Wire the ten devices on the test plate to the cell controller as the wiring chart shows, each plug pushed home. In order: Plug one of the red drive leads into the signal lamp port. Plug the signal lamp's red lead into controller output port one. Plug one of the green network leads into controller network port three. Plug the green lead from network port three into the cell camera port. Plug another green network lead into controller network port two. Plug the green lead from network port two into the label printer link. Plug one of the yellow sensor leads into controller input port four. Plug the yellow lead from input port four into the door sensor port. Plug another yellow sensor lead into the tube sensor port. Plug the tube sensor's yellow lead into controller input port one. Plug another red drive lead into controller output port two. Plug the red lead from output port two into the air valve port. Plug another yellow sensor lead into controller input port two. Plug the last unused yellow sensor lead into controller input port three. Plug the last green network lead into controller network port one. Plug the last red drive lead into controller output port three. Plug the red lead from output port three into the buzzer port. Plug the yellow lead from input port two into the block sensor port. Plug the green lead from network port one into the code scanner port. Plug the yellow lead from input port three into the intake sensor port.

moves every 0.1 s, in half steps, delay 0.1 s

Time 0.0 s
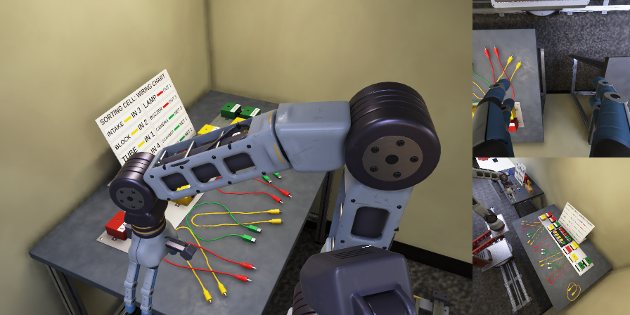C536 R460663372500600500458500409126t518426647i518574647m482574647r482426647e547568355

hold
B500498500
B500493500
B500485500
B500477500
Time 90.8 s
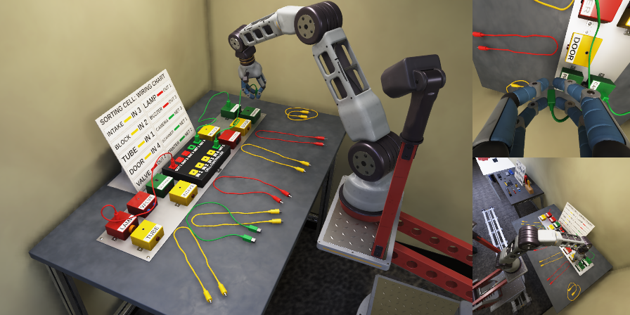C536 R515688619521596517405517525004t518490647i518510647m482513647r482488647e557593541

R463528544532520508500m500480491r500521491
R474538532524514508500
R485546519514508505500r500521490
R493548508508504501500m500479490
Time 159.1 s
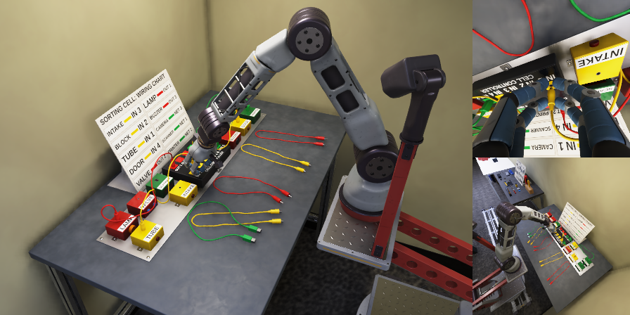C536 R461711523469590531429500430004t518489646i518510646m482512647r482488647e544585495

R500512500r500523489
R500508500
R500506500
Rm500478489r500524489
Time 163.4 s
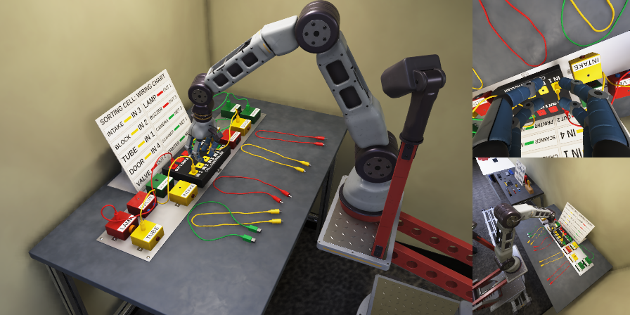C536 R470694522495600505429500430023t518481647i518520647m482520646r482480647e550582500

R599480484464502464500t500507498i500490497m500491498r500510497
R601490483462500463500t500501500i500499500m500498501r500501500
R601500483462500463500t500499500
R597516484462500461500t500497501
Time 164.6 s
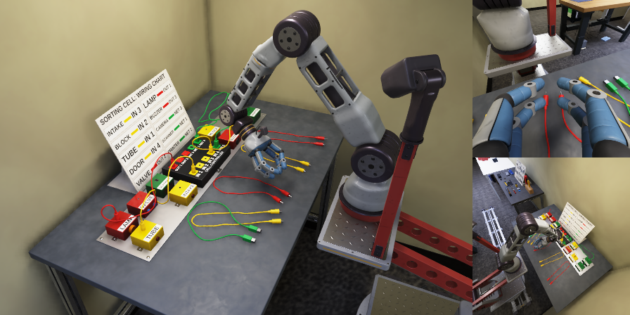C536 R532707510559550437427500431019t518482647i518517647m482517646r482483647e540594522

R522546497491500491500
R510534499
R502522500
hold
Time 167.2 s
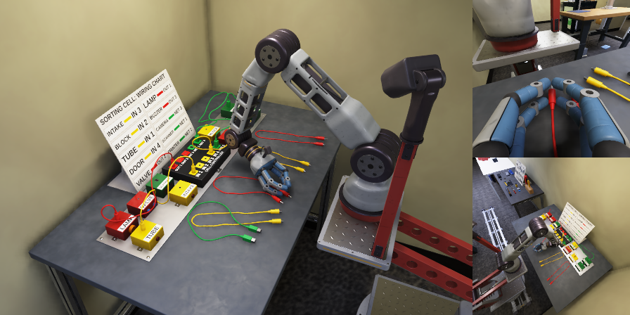C536 R536723509562542434427500432000t518493647i518508647m482515647r482487647e529610532

Rt500501500i500498500m500499499
Rt500498500i500501500m500497500r500502500
Rt500496500i500503499m500495500r500503500
hold
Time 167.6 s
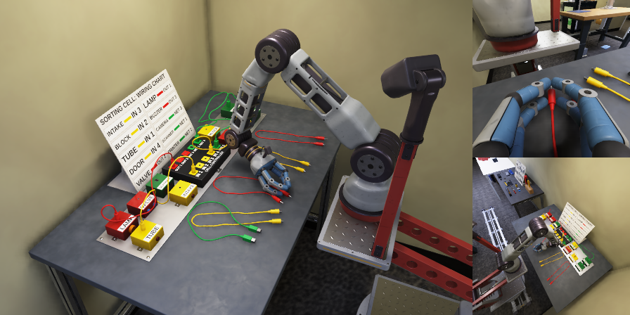C536 R537724509562542434427500432000t518493647i518508647m482515647r482487647e529610532

Rm500494499r500504499
Rm500494498
R502498500m500493498r500505499
R502490500r500505498
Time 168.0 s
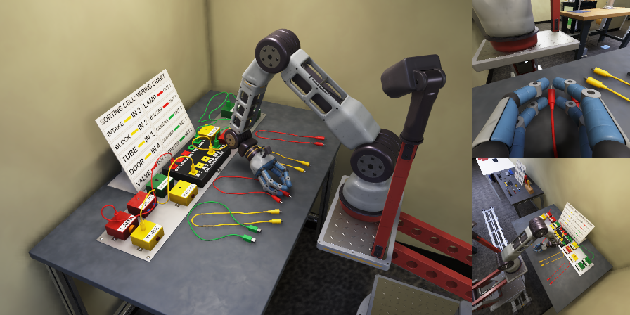C536 R536723509562542434427500432004t518490647i518510647m482514648r482487647e529610532

R500474500m500493497r500506498
R498460500m500492497
R500460500r500507497
R500466500m500492497r500508497
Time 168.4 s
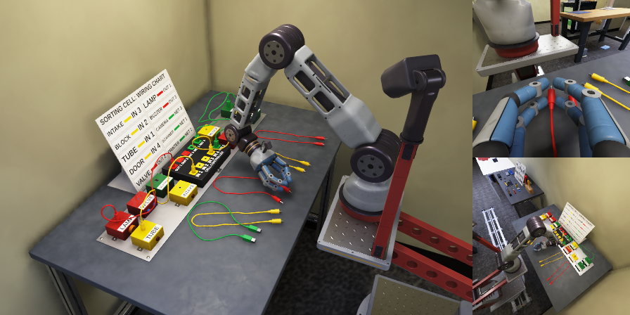C536 R536717509562542434427500432004t518490647i518510647m482513647r482487648e531606530

R500480500m500491497r500509497
hold
Rr500510497
Rm500490496
Rr500510496
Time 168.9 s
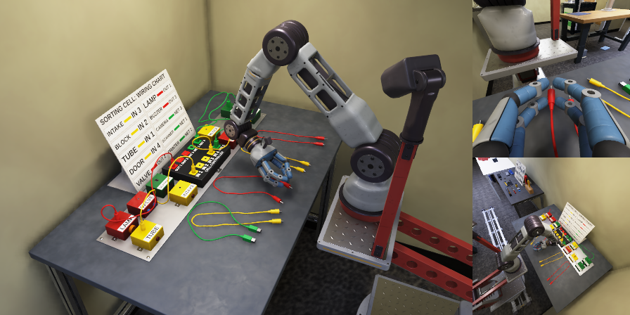C536 R537714509562542434427500432004t518490647i518510647m482513647r482487648e534603529

R494494504502498504500m500489496r500511496
R484484507503496510500
R467470512507492518500m500488495r500512495
R453458517512488527500
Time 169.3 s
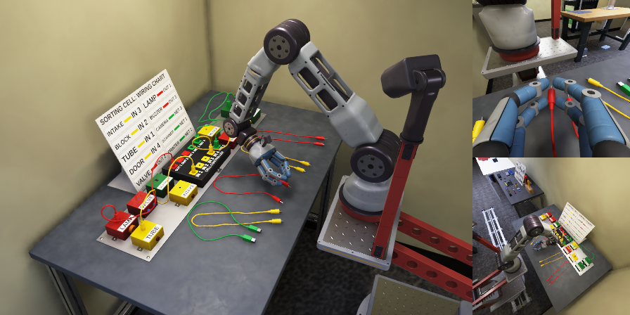C536 R535712510562545435428499430004t518490647i518510647m482513647r482487648e535601527

R440446522516484535500m500487495
R434438526515482541500r500513495
R430434527515482543500r500513494
R428436529517482543500m500486494r500514494
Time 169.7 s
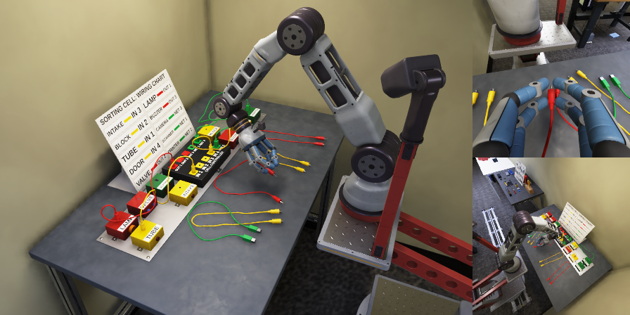C536 R522702515554566448438489422004t518490647i518510647m482513647r482487647e544590518

R428442529517480541500
R426448529517480541500r500514494
R422460531517482543500m500485494
R418474533517482543500r500515493
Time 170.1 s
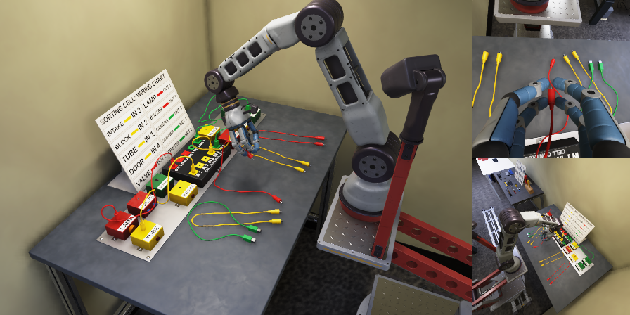C536 R506689522536586465455483412004t518490647i518510647m482513647r482488647e554582510

R414490534517482543500m500484493
R411500536517482543500r500516493
R409506538517480543500
R407508540517480543500m500483492
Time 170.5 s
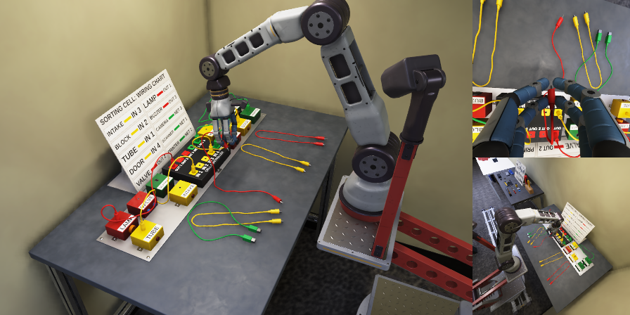C536 R486686530510598480473483405004t518490647i518510647m482513647r482488647e556580508

R407508540517482543500r500517493
R407510540517482543500
R409514538515482543500m500482492
R415518537515484539500r500518492
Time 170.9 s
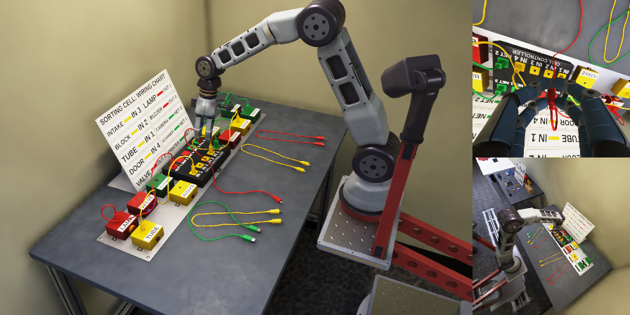C536 R465687539480598492492490401004t518490647i518510647m482512647r482488647e553582510

R434530532512488533500
R453542521508492525500
R475550512505496514500m500481492r500519492
R490550505
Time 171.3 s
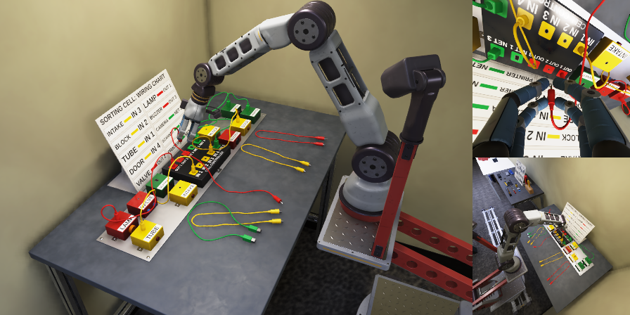C536 R449693546458591497504499400004t518490647i518510647m482512647r482488647e548586513

R498538502m500481491
R500524500m500480491r500520491
R502510500
hold
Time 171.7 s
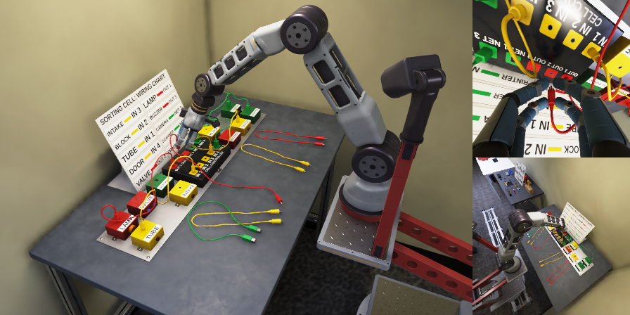C536 R448701546456590498504500400004t518490647i518510647m482512647r482488647e544589515

Rr500521490
Rm500479490
R500502498
R498510498r500522490
R498520500502498500500m500478490
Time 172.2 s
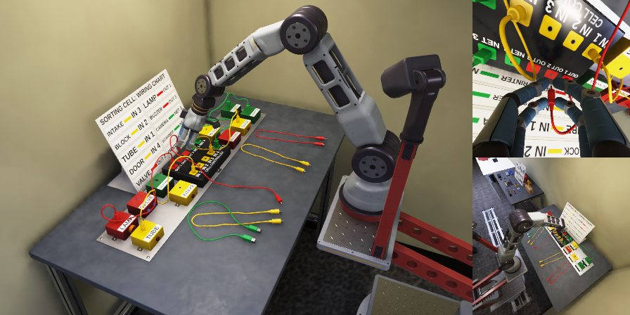C536 R448702546456590498504499400004t518490647i518510647m482512647r482488647e544589515

R498530500
R498532500
R500528500m500477489r500523489
R500522500
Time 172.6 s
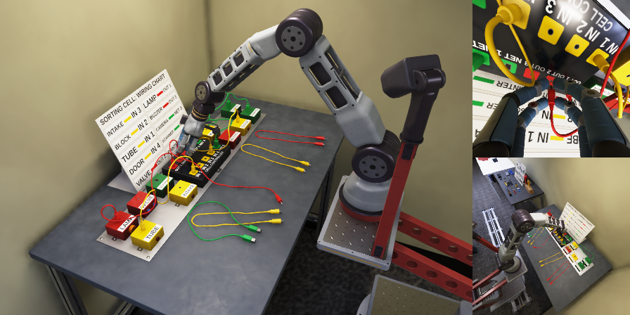C536 R447708546456590498505500400004t518490647i518510647m482512647r482488647e541591516

R500518500
R500514500r500524489
R500508500m500476489
R500508500m500476488
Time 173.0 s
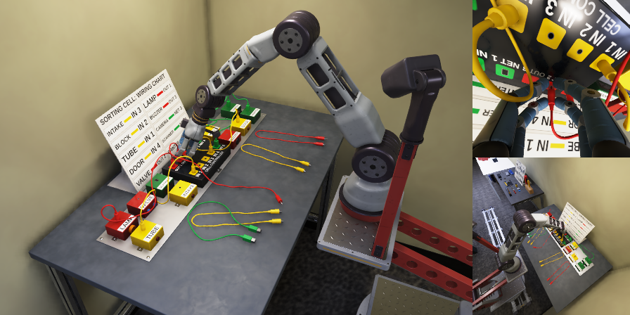C536 R447711546456590498505500400004t518490647i518510647m482512647r482488647e539593517

hold
Rr500525488
Rm500475488
hold
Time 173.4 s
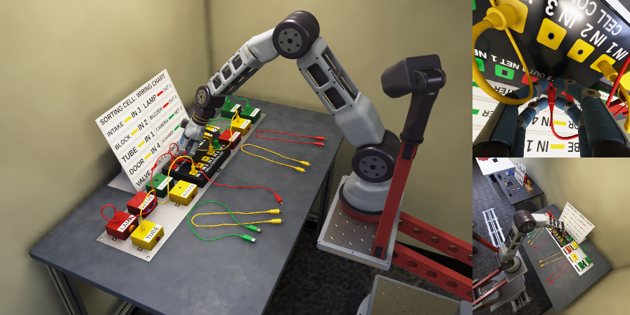C536 R447711546456590498505500400004t518490647i518510647m482512647r482488647e539593517

R500504498498500496500
R500504498499500486500r500526488
R498502498502500474500m500474487
R498504498502500468500r500526487
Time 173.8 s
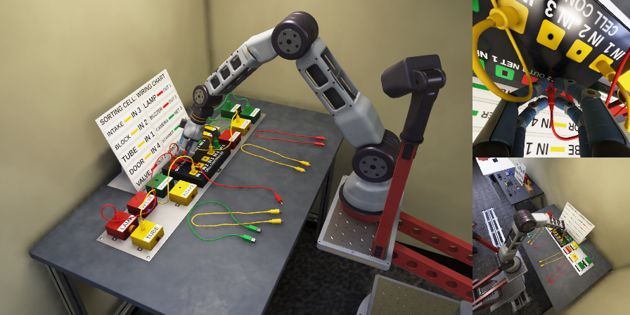C536 R448711546462592498505500400004t518490647i518510647m482512647r482488647e538594517

R498506500502500468500
R500510502501500480500r500527487
R502516500
R504520500500500496500m500473487r500527487
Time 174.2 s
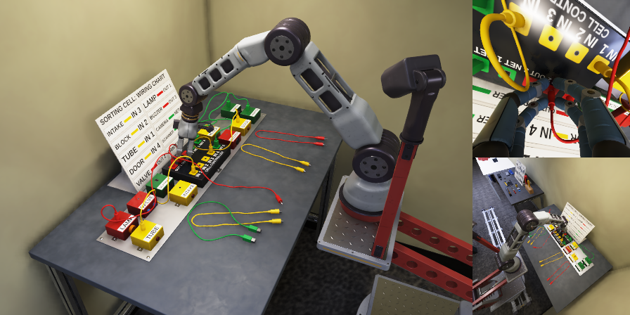C536 R447711546477597499505500400004t518490647i518510647m482512647r482488647e533597516

R504524500
R504524500m500473487
R502520500r500528486
R500512500m500472486
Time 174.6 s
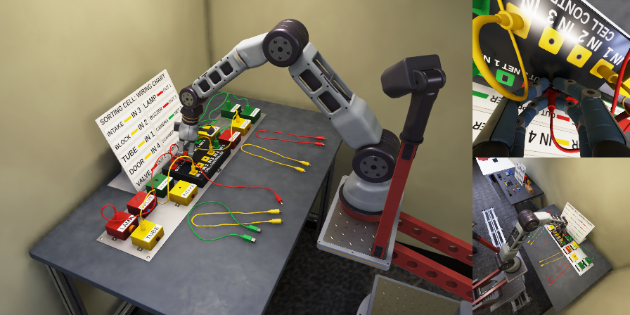C536 R448714546478598499505500400004t518490647i518510647m482512647r482489647e532599517

Rt500499500
hold
Rt500499500r500528486
hold
R500506498m500471485
R498502500t500501500i500499500m500483493r500517493
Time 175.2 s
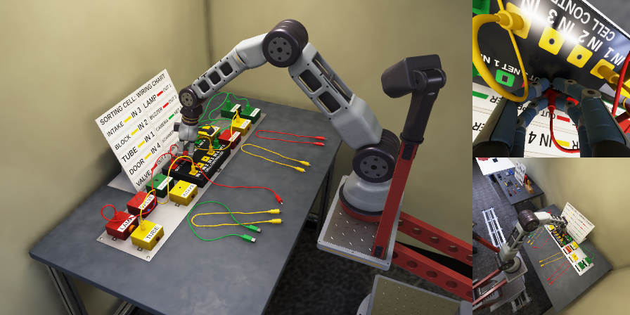C536 R448714547478598499505501400004t518490646i518510646m482512647r482488647e532599517

R498502500t500504500i500496500m500494498r500506498
Rt500505500m500497499r500503499
Rt500505500i500496500m500498499r500502499
Ri500497500
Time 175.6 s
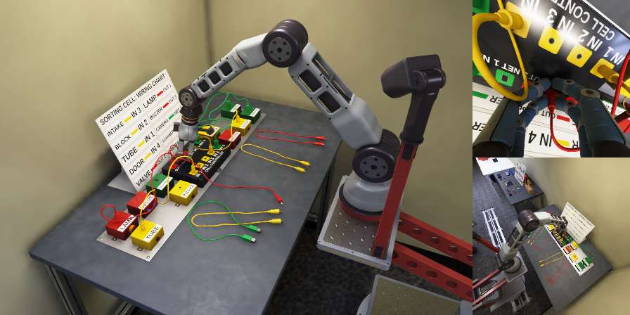C536 R448714546479598499505500400000t518493647i518508646m482513647r482487647e532599517

Rt500499500i500501500m500499499r500501499
Rt500492500i500507500m500503499r500497499
Rt500487500i500512500m500506500r500494500
Rt500487500i500512500m500506500r500494500
Rt500489500i500511500m500504500r500496500
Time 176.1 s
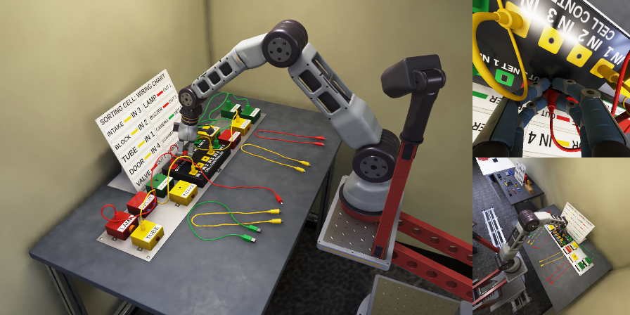C536 R448714546479598499505500400006t518489646i518511646m482516647r482484647e532599517

Rt500492500i500509501
Ri500507501
hold
Rt500503499i500498499m500495498r500505498
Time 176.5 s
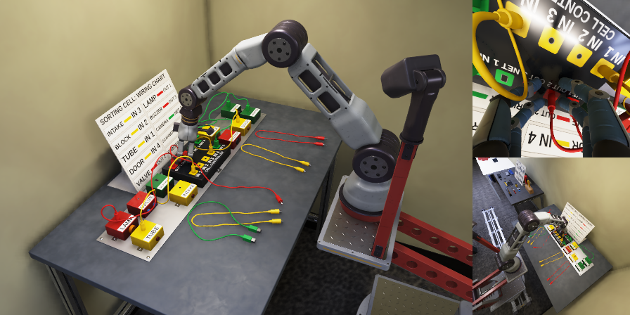C536 R448714546479598499505500400027t518477646i518520646m482520647r482481647e532599517

Rt500510497i500488496m500487495r500513495
Rt500516495i500479492m500479491r500521491
Rt500516494i500477490m500479490r500521490
R500498500t500495503i500508504m500508503r500493503
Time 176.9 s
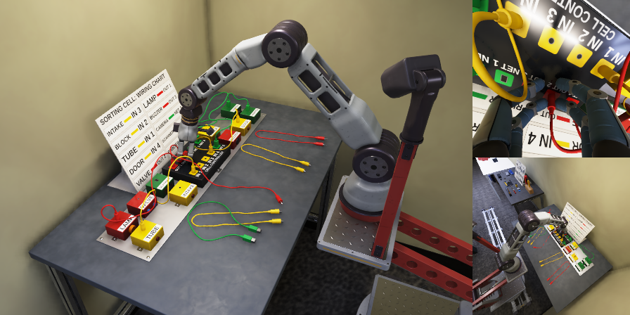C536 R448715546479598499505500400010t518485644i518511643m482513644r482487644e532599517

R500496500m500509503r500491503
R500494500m500511503r500490503
Rt500494501i500509502r500492501
Rt500497500m500502500r500497500
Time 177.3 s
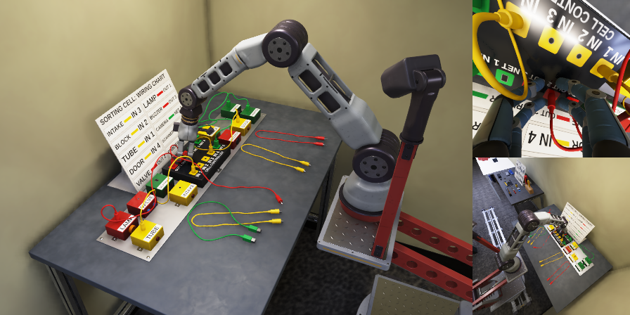C536 R448714546479598499505500400019t518481647i518517646m482520647r482480647e532599517

Rr500500499
hold
Rr500501500
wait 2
R500490500
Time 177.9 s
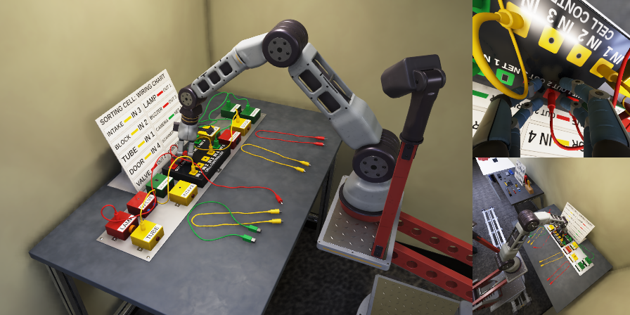C536 R448714546479598499505500400026t518479647i518521647m482522647r482478647e532599517

R500478500
R500458500
R502444500498502498500
R510432495496504496500
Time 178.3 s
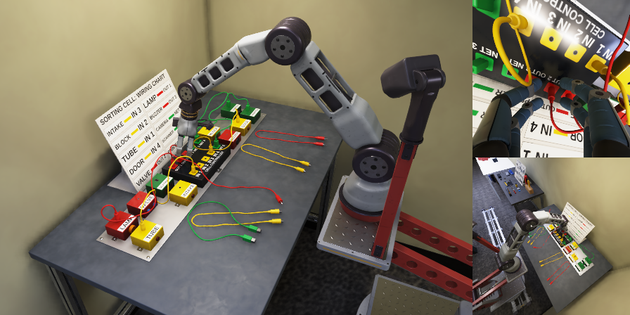C536 R448707546479598499505500400026t518479647i518521647m482522647r482478647e534597516

R523436487495508490500
R544448475489516481500
R562464466484522475500t500502500i500498500m500498500r500502500
R577474459478528468500t500501500i500499500m500499500r500501500
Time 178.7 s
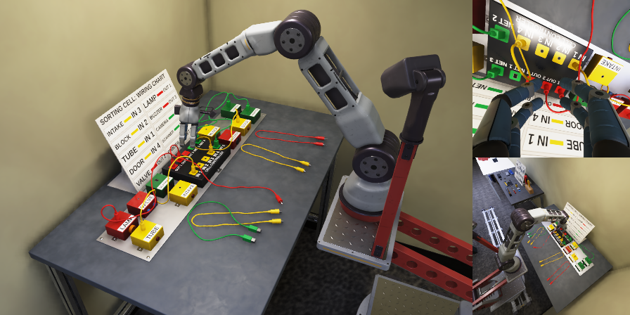C536 R455695542488599494496494400026t518479647i518521647m482522647r482478647e540592513

R585482453476530464500t500508497i500488496m500488496r500512496
R587484454476532464500t500501500i500499500m500499500r500502500
R587486454476532464500t500502499i500497499m500497499r500503499
R585494453474532462500t500509498i500488496m500488496r500512496
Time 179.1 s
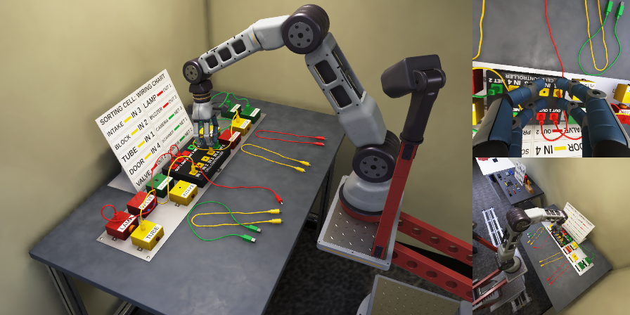C536 R474690532509597478470482406016t518483645i518515645m482516645r482485645e545588512

R585504455474530462500t500499501i500501501m500501501r500499501
R583514459476530464500t500501500i500498500m500497500r500503500
R581522459476532464500t500495502i500508503m500507503r500492503
R581530459474532462500
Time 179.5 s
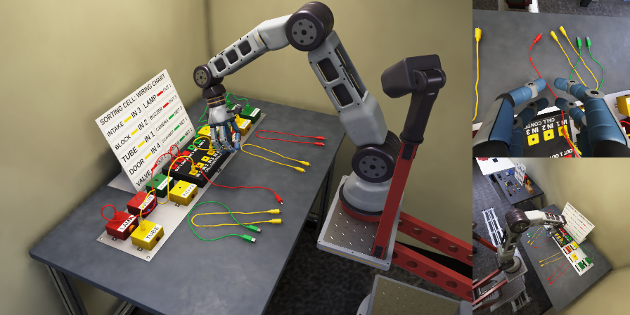C536 R493691522526586457444477420012t518485646i518513645m482513645r482487645e547586514

R581536459474532462500t500498501
R581538459476532464500
R583536459476532464500
R581536461476530464500
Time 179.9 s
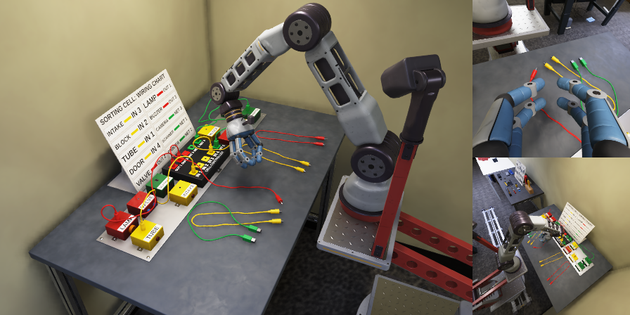C536 R511698512534568435421483441018t518483646i518517646m482517646r482483647e547589519

R579540463476530464500
R568542468480526469500
R556546474484522475500
R537546482489514485500
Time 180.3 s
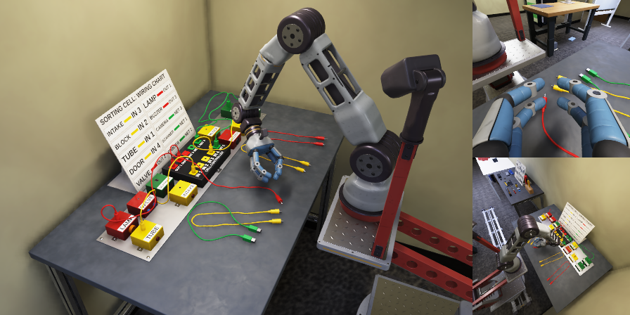C536 R527707504533547418408496461018t518483646i518517646m482517646r482483647e544594528

R521544491495506492500
R508532497498502496500
R502522500
hold
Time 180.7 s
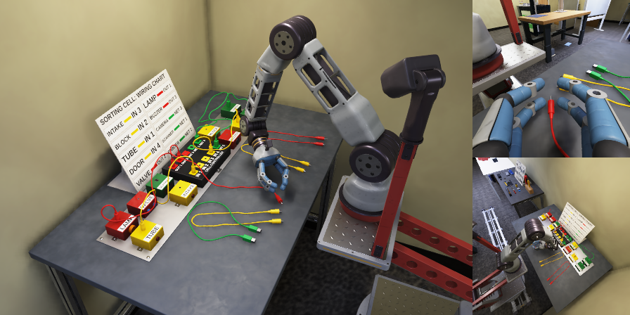C536 R531715502531542415406500466018t518483646i518517646m482517646r482483647e539601534

hold
R500500500
hold
hold
R500506500
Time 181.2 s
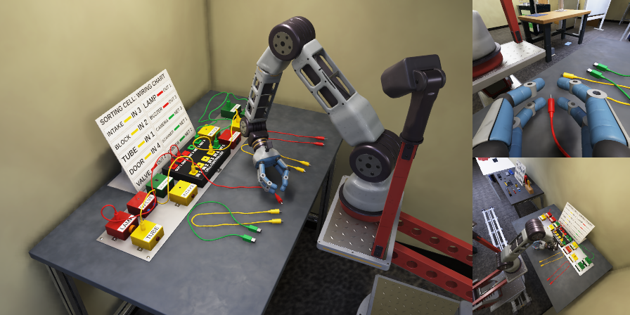C536 R531716502531542415406500466018t518483646i518517646m482517646r482483647e539602535

R500514502500498500500
R500520502
R500524500502498502500
R500524500
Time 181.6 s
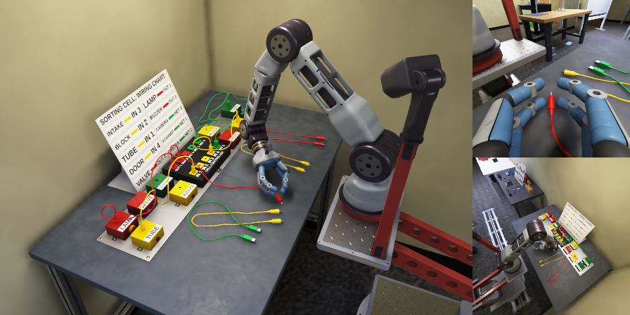C536 R531719502532542415406500465018t518483646i518517646m482517646r482483647e537604536

R500522500
R500516502
R500510500
R500506500
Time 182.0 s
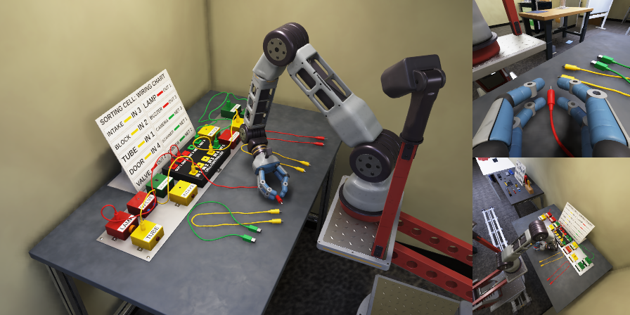C536 R531723502532543415407500464018t518483646i518517646m482517646r482483647e535607537

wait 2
Rt500503500i500497500m500497500r500503500
Rt500505500i500496500m500495500r500505500
Ri500495500
Rt500505500i500495500m500495500r500505500
Rt500505500i500495500m500495500r500506500
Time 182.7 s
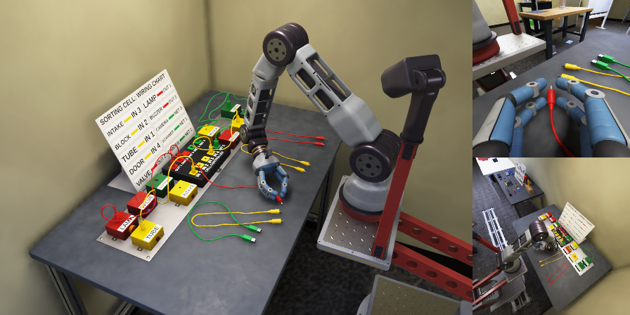C536 R531724502532543415407500464011t518487646i518514646m482514647r482484647e535608537

Rt500505500i500495500m500499500r500503500
Rt500505500i500495500r500501499
Rt500505500i500495500m500500499
Rt500497500i500502500m500497499r500505499
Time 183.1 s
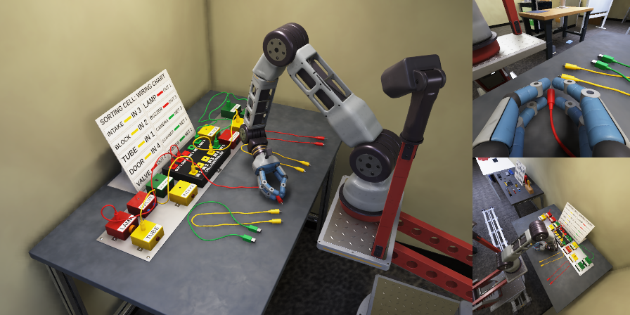C536 R531723502532543416407500464000t518493647i518509647m482513647r482485648e535608537

Rm500496500r500507499
R500500500m500496500r500508499
R500494500m500495499r500508498
R500482500r500508498
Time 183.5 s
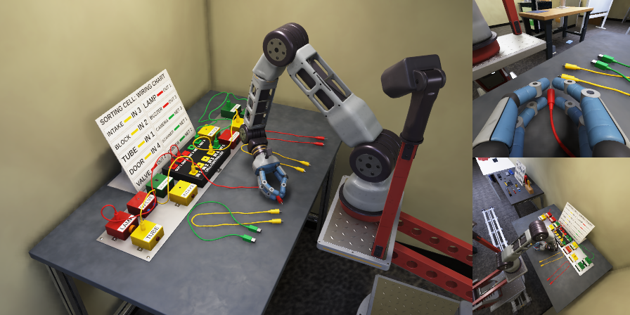C536 R531723502532543416407500464004t518490647i518510647m482513648r482486648e535607537

R500466500m500494498r500508498
R500460500r500509497
R500462500m500493497
R500474500m500492497
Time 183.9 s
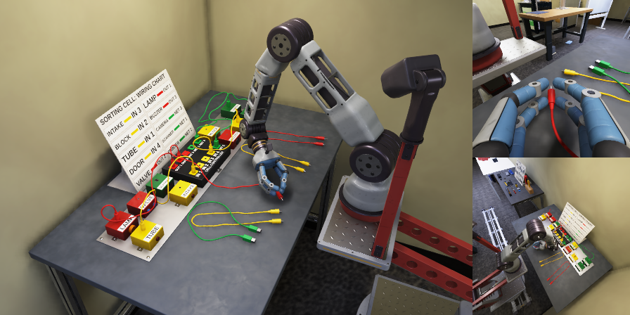C536 R531717502532543416407499464005t518490647i518510647m482513648r482487648e538603535

R500488500r500509496
Rm500491496r500510496
hold
Rm500490496r500510496
